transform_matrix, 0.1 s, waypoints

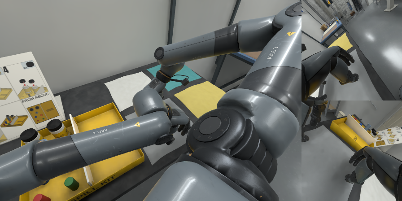R 392 -402 39, 2 -1 -100, 30 95 0, 40, tips 16 19 124, 26 75 125, 6 75 124, -15 75 121. L 225 -340 61, 0 1 -100, 30 96 1, 39, tips 17 -19 123, 26 -75 125, 6 -75 125, -15 -75 121. Base. Head -49 45. Camera 104 -62 522, 47 -53 -70, -75 -66 0
right matrix: -0.955 0.297 0.023 0.392 0.297 0.955 -0.006 -0.402 -0.023 0.001 -1.000 0.039; gripper: 0.040; thumb: 0.016 0.019 0.124; index: 0.026 0.075 0.125; middle: 0.006 0.075 0.124; ring: -0.015 0.075 0.121
left matrix: -0.955 0.296 -0.003 0.225 0.296 0.955 0.010 -0.340 0.006 0.009 -1.000 0.061; gripper: 0.039; thumb: 0.017 -0.019 0.123; index: 0.026 -0.075 0.125; middle: 0.006 -0.075 0.125; ring: -0.015 -0.075 0.121
base: 0.000 0.000 0.000
head: -0.851 0.781

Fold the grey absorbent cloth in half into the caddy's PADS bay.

right matrix: -0.955 0.297 0.020 0.393 0.297 0.955 -0.005 -0.401 -0.021 0.001 -1.000 0.033; thumb: 0.017 0.019 0.124; index: 0.026 0.074 0.125; middle: 0.006 0.074 0.125
left matrix: -0.956 0.294 -0.004 0.225 0.294 0.956 0.004 -0.343 0.005 0.003 -1.000 0.036; thumb: 0.017 -0.020 0.123; index: 0.026 -0.074 0.125; middle: 0.006 -0.074 0.125; ring: -0.015 -0.074 0.121
base: 0.000 0.000 0.001
head: -0.833 0.781
